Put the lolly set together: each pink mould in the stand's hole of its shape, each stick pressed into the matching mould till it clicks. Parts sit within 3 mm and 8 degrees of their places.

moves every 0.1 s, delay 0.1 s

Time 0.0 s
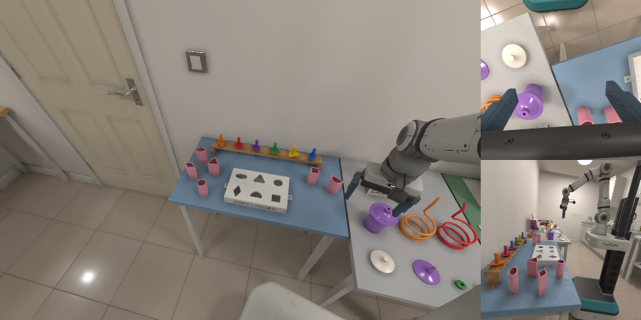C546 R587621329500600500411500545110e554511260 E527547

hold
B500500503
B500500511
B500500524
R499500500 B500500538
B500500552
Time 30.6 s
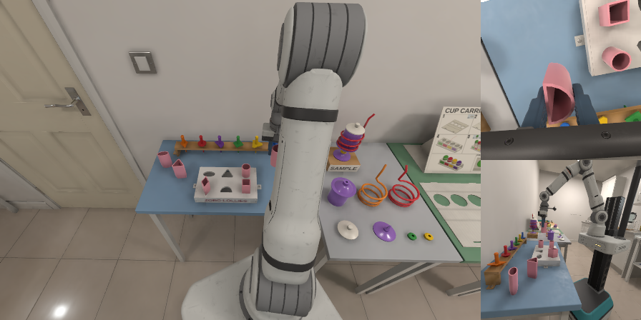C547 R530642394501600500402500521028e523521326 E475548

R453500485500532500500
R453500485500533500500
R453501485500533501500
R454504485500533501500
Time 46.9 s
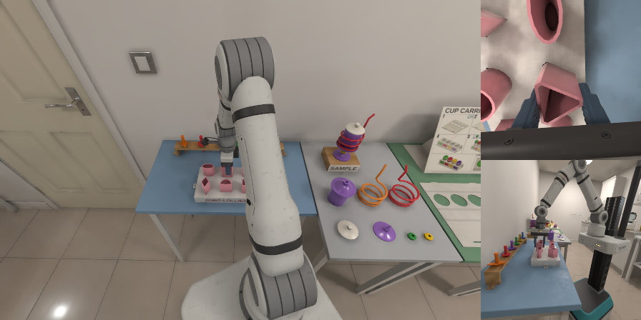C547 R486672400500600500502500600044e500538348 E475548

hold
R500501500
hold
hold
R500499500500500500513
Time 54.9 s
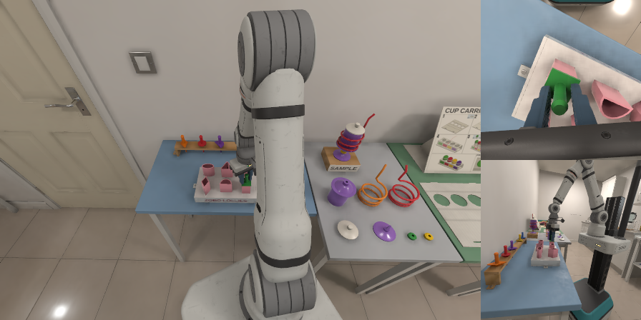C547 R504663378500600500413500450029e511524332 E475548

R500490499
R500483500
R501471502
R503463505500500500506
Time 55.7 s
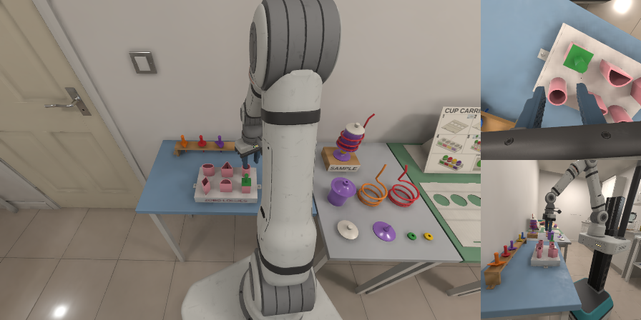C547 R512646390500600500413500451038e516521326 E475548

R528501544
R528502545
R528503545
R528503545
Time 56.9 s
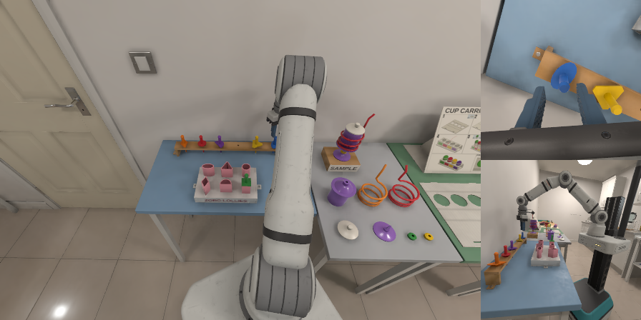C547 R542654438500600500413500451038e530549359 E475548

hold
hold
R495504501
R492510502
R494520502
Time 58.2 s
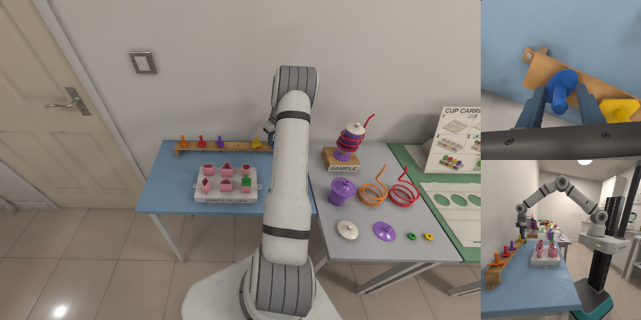C547 R539668439500600500413500451038e530557364 E475548

hold
hold
hold
hold
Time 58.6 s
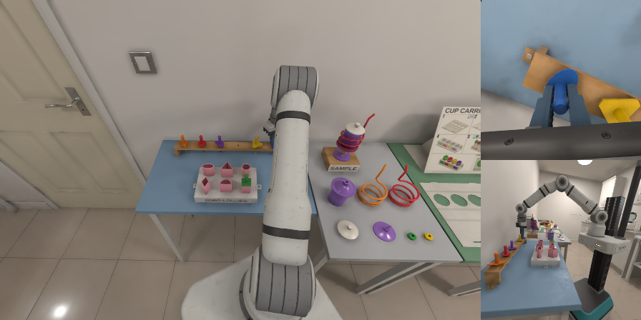C547 R539668439500600500413500451016e530557364 E475548

hold
R500490500
R500478500
R500464499500501500500
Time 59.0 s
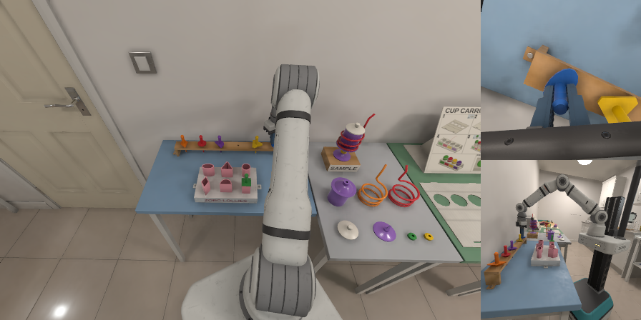C547 R539664440500600500413500451015e529554363 E475548

R497456498500503500500
R485459492500510500500
R471469485500517500500
R460480479500521500500
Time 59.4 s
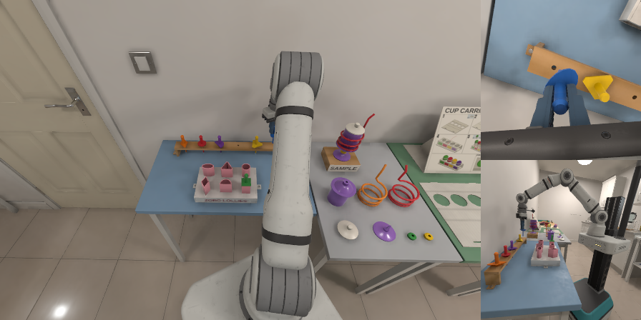C547 R533647436500600501407501464015e525544355 E475548

R454488476499522500500
R452494474499523501500
R451497474500523501500
R451499474500523501500
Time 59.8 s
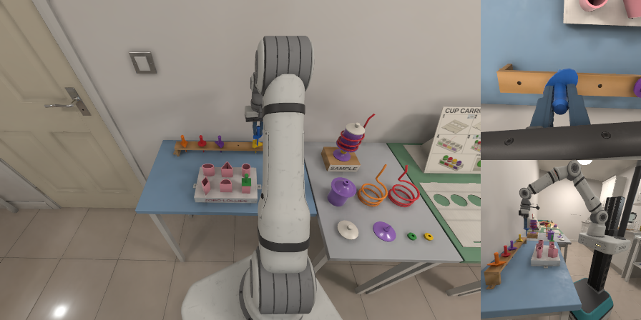C547 R515644426500600500400500494015e518537349 E475548

R451499474500523500500
R451500474500524500500
R451500474500524501500
R452500474499523501500
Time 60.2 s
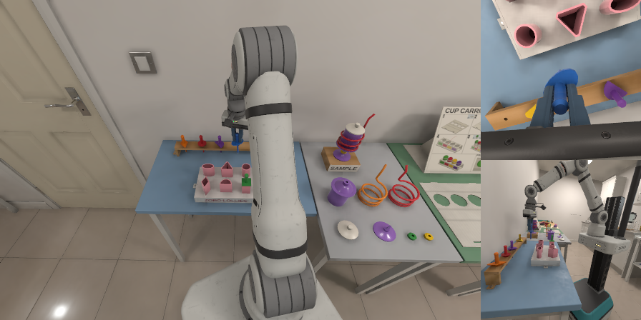C547 R493644415501600501404501529015e508532342 E475548

R452500475499523501500
R451501475500523501500
R454502476500522500500
R464502481500517500500
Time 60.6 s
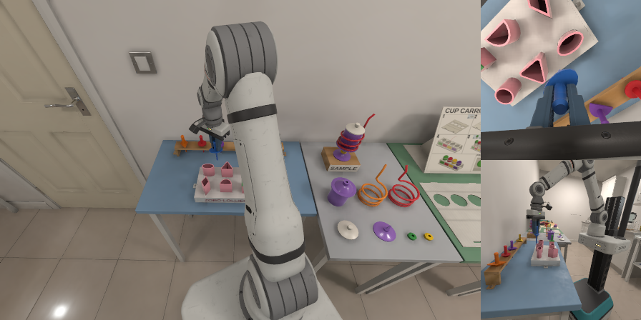C547 R472644404501600500420500560015e499529336 E475548

R477503487500511501500
R489502494500506501500
hold
hold
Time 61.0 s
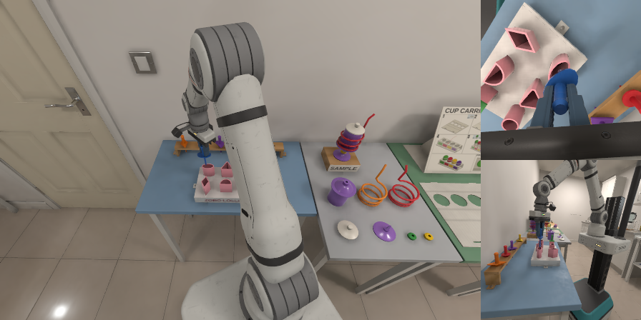C547 R463645399500600500430500571015e494529334 E475548

hold
hold
R503506500
R505514501501500500500
R505523501
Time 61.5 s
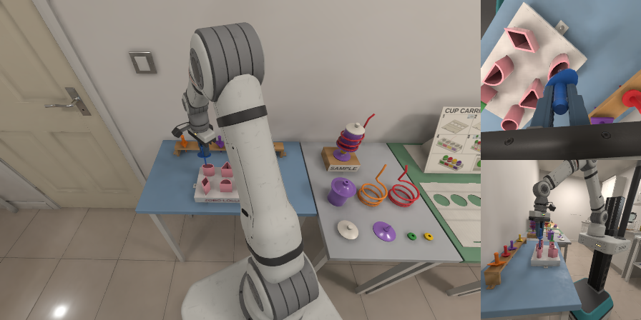C547 R464646400500600500430500571015e494529334 E475548

R503529500501499500500
R501528500
R500523500
R500519499
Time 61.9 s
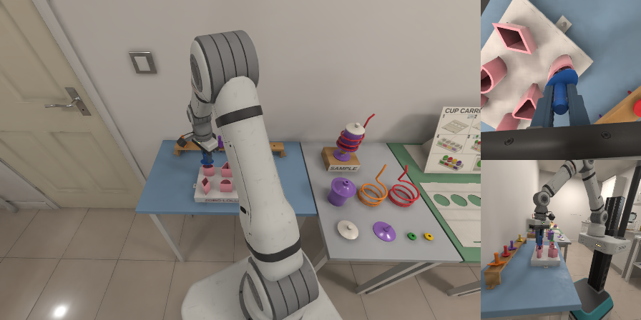C547 R465658400500600501429499571015e492534340 E475548

R500515500
R500512500
R501510499
R501505499
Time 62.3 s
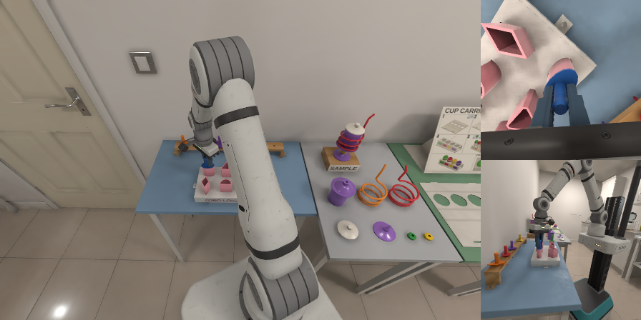C547 R465663400500600502429499571015e491536342 E475548

R500503499
R500502500
hold
hold
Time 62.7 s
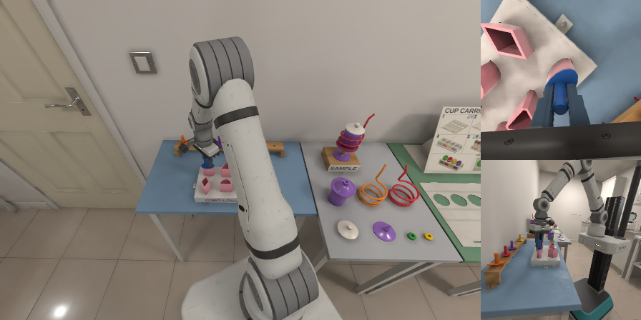C547 R465663400500600502429499571015e491536342 E475548

R500502499500500500517
R500501499
hold
R500498500
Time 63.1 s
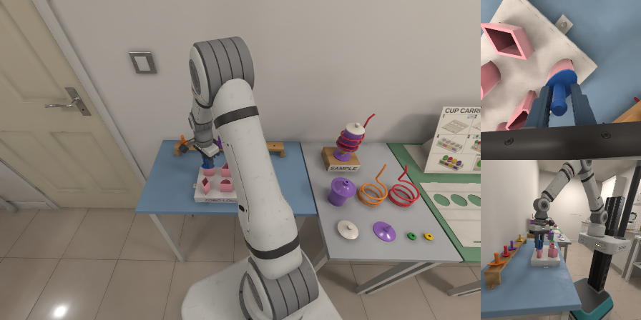C547 R465663400500600502429499571032e491536342 E475548

R500492500
R500484500
R500473500
R501465503500500500506
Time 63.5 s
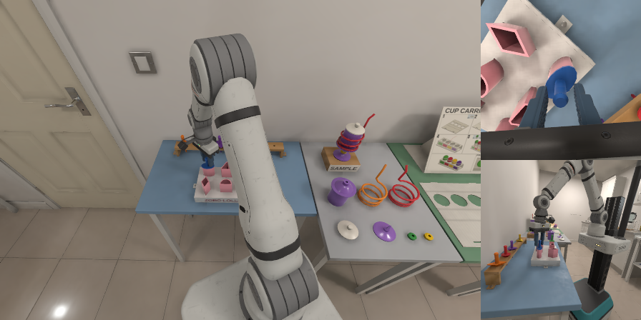C547 R465656400500600502429499571032e492533338 E475548

R503471514
R506484528
R508495540499501500500
R509500546
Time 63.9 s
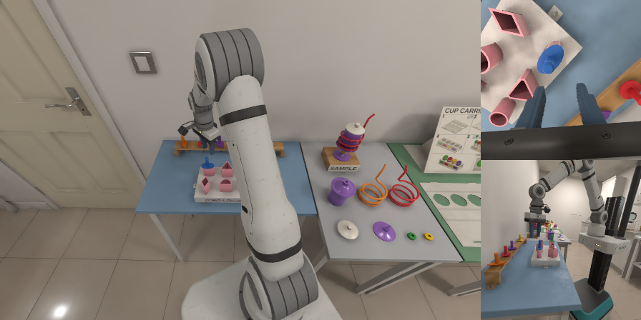C547 R467648408500600501429499571038e494532338 E475548

R510503548
R510505548
R510507546500500500500
R509510543
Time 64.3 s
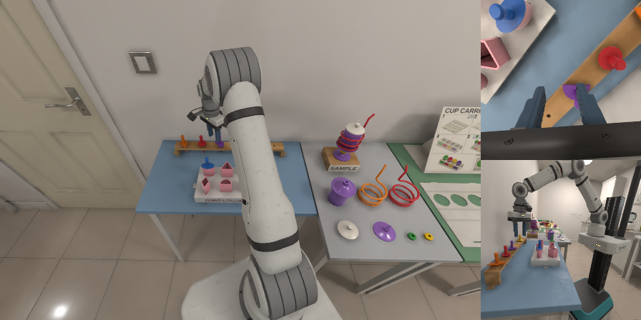C547 R472650432500600500430500571038e496546354 E475548

R506512530500500500500
R504512517
R502507506
hold
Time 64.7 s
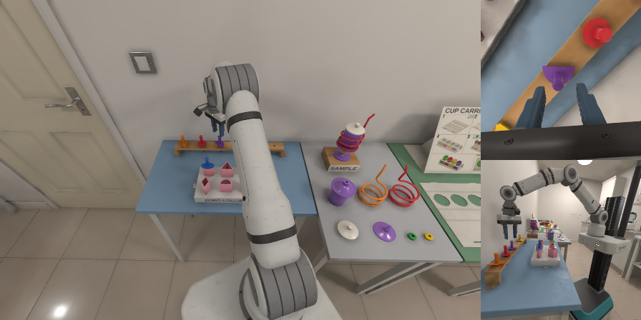C547 R474654441500600500430500571038e496554360 E475548

hold
hold
R503504500
R505511499
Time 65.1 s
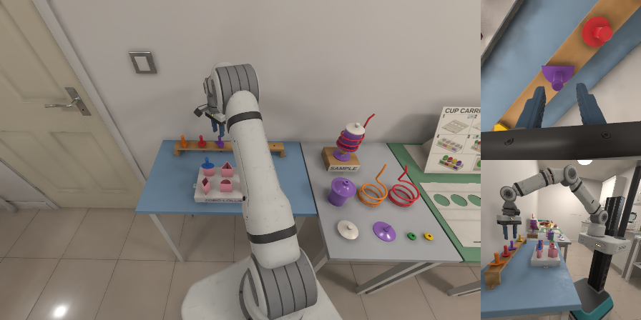C547 R474654441500600500430500571038e496555361 E475548

R504521499
R502527500
R501525500
R500518500500501500470
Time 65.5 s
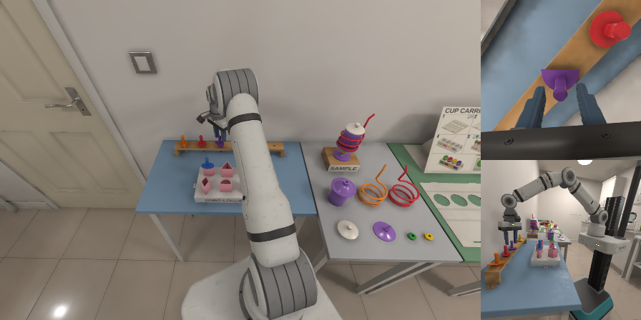C547 R475665440500600500430500571038e496559363 E475548

R500509499
R500504499
R500502500
hold
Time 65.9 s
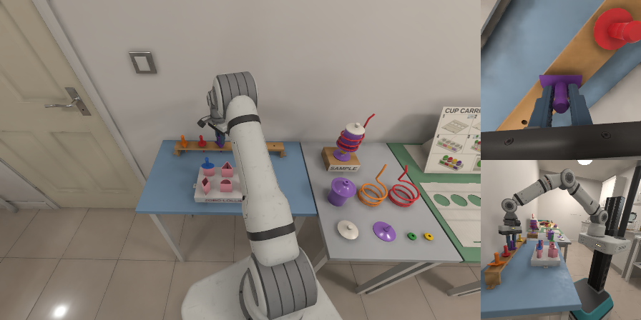C547 R475668440500600500430500572016e496561364 E475548

hold
hold
R500490500
R500478500
R500463499500499500500
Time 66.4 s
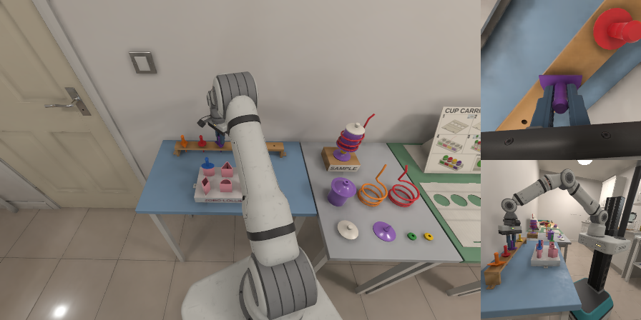C547 R475665440500600500430500572015e496558363 E475548

R501454496500497500500
R503457483500490500500
R505467467500483499500
R507479454500480499500
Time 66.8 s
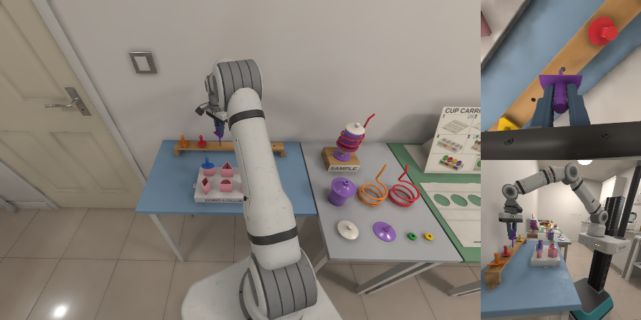C547 R476649437500600500425500567015e498549357 E475548

R508489448499480500500
R509496446499479500500
R510499445499479500500
R510499444499479500500
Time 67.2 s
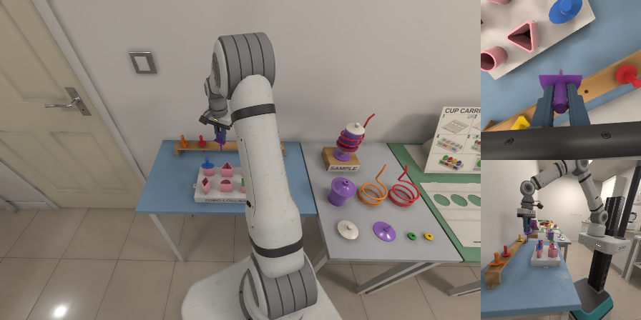C547 R479644413500600501407500537015e501530338 E475548

R509500445499479500500
R509501445500480500500
R508501448500481499500
R507502459499484499500
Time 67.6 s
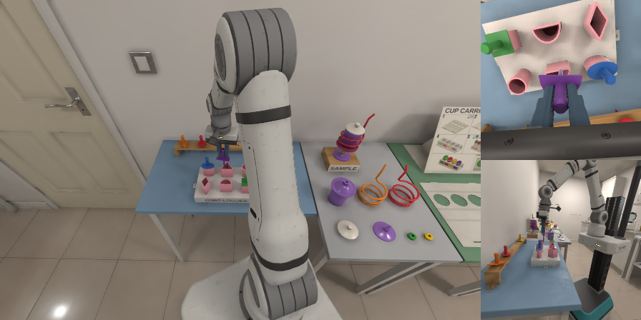C547 R483644391500600501400500510015e504522326 E475548

R504503473499489500500
R502503488
hold
R500500500
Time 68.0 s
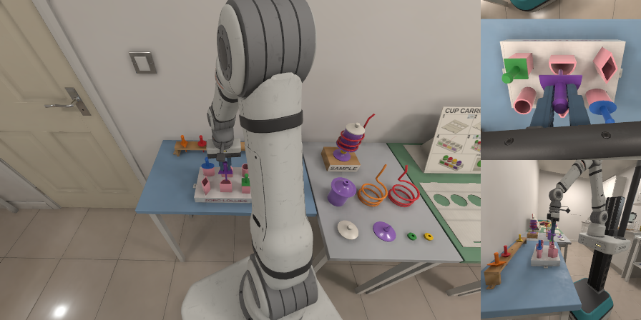C547 R485645379500600500400500493015e506519319 E475548

hold
R500501500
R499507501500499500500
R498514501
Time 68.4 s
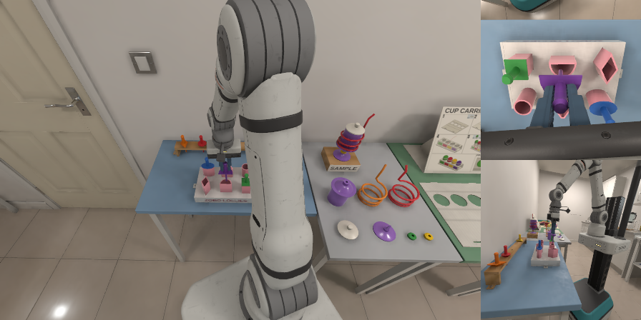C547 R485646379500600500400500493015e505519319 E475548

R497523501
R498529501
R499528500
R500524500
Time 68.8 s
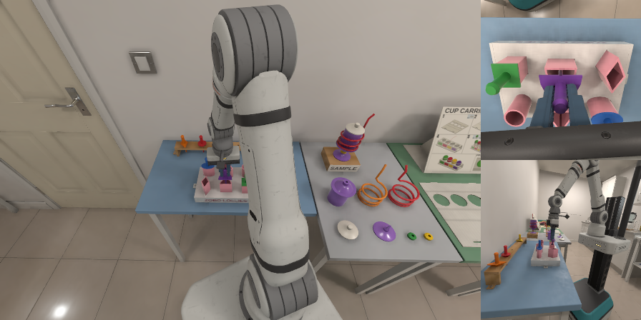C547 R484657379500600500400500492015e502523328 E475548

R500518500
R500513500
R500510499
R500509500
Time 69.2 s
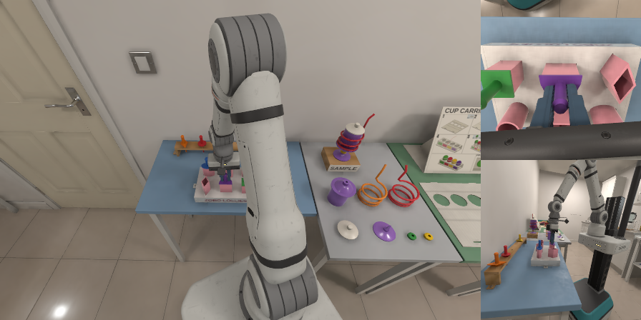C547 R484662379500600500400500492015e501526332 E475548

R500505500
R500503500
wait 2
R500502500500500500517
hold
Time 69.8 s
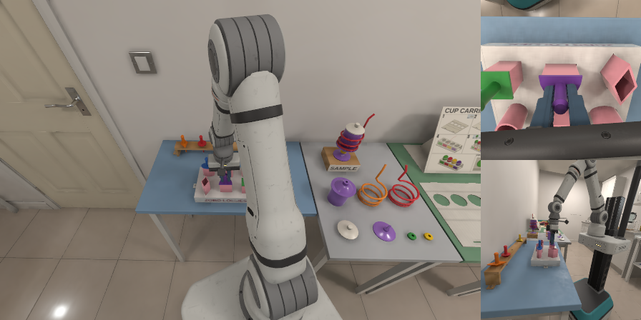C547 R484663379500600500400500492015e501526332 E475548

R500501500
R500499500
R500491500
R500483500
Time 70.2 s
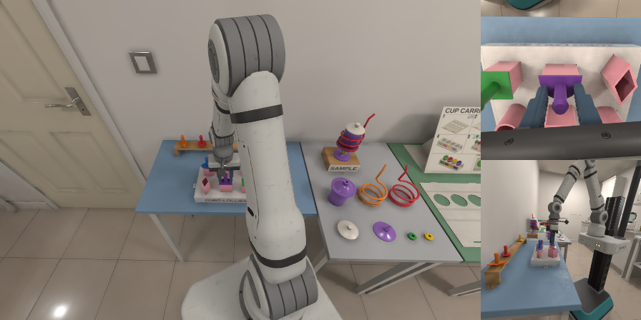C547 R484662379500600500400500492032e501526332 E475548

R500471501
R498463504500500500506
R491469517
R484482531
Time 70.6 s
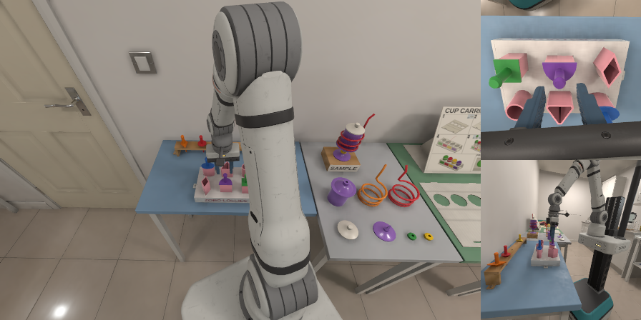C547 R482648383500600501400500492038e503521324 E475548

R479494542499499500500
R477499546
R477501547500499500500
R477502547501499500500
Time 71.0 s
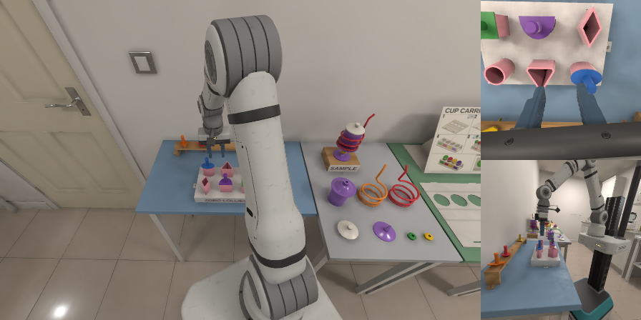C547 R473646402500600499400500491038e498529335 E475548

R476503546501499500500
R476503546
R477504546
R477506546500499500500
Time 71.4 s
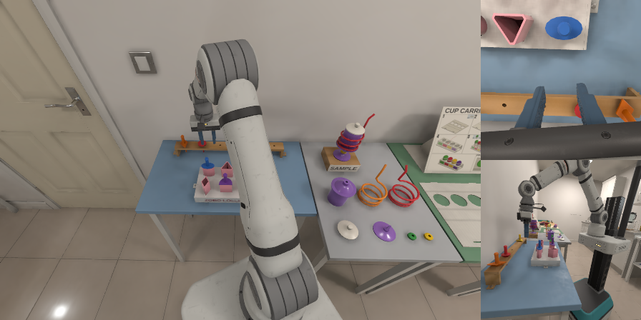C547 R463648422500600500401500490038e492542348 E475548

R478509545
R479512542501499500500
R485513530
R492513516
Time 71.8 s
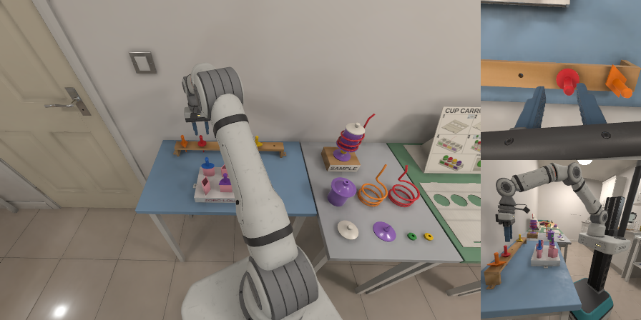C547 R454652439501600499401501488038e486559360 E475548

R497508507
hold
hold
hold
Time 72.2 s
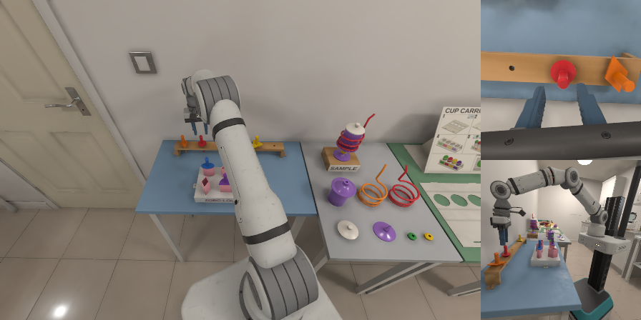C547 R453655441501600500401501488038e485562361 E475548

hold
R498505500
R496511500
R497521500
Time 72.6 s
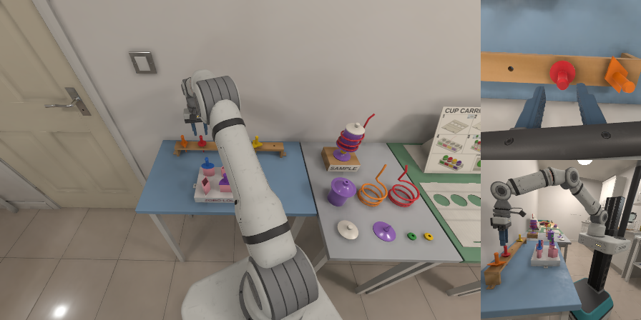C547 R452657441501600500401501488038e485563362 E475548

R499527500
R500524499
R500516500500500501470
R500509500
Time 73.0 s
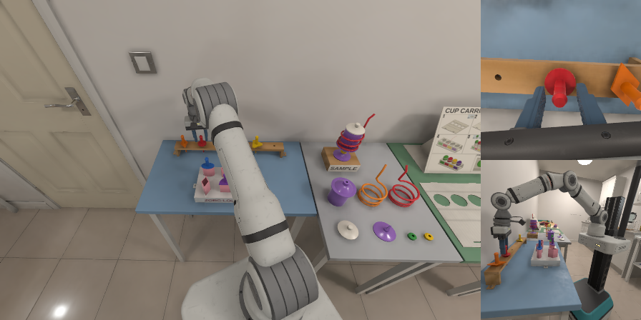C547 R452666441500600500401500488038e484567364 E475548

R501504500
hold
R500500499
R500500500
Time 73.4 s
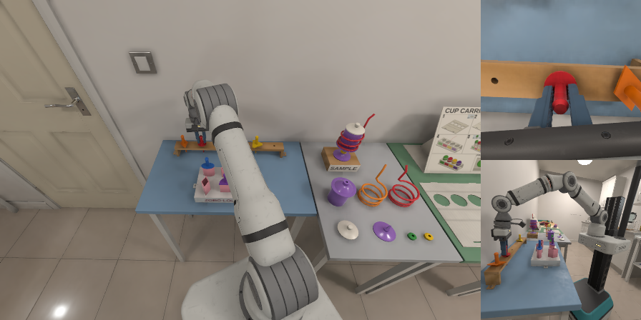C547 R452668441500600500401500488016e484568364 E475548

hold
hold
R500492500
R500481500
R500466500
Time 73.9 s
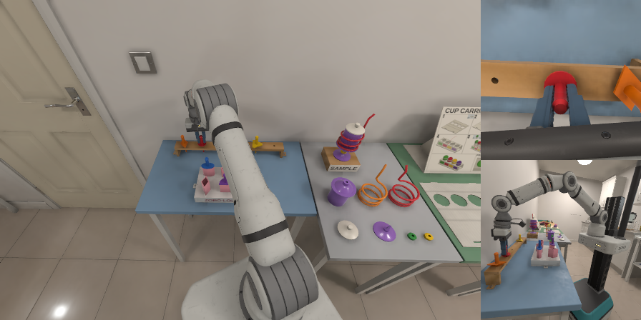C547 R452667441500600500401500488015e484568364 E475548

R502456498
R510459492
R520468484
R530480476
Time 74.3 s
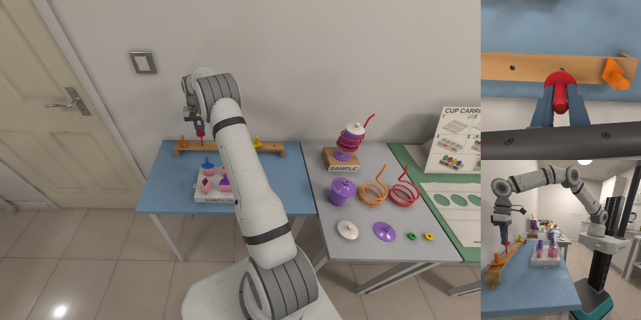C547 R454651440500600500401500488015e487558360 E475548

R538490470
R541496468
R541499468
R540500467
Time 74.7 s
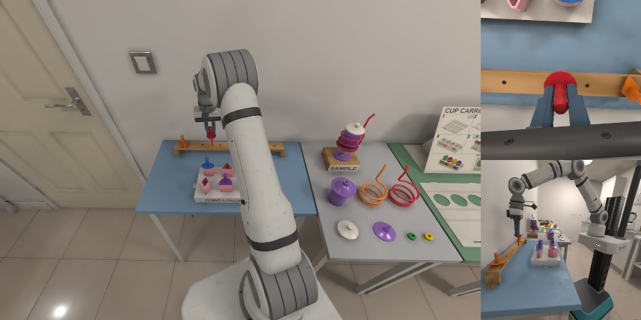C547 R469645428499600501401499488015e495542350 E475548

R541499467
R541499468500501499500
R541499468
R540500468
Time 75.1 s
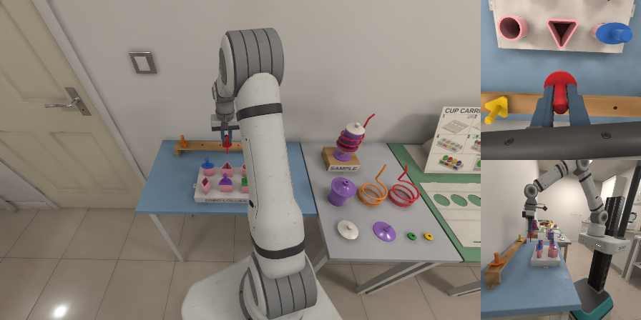C547 R489645412500600501401500489015e506529338 E475548

R538500470
R529499477
R519499485
R509500493
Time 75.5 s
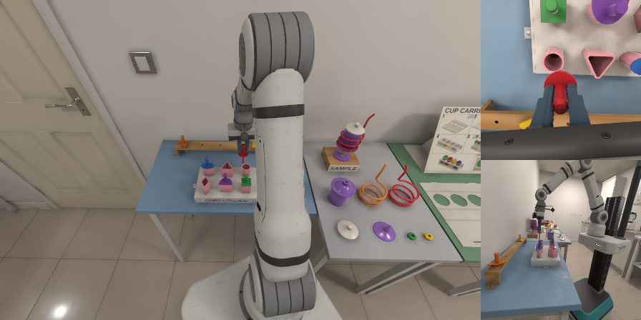C547 R503645400500600501401500489015e512524331 E475548

hold
hold
hold
R500507500500499500500
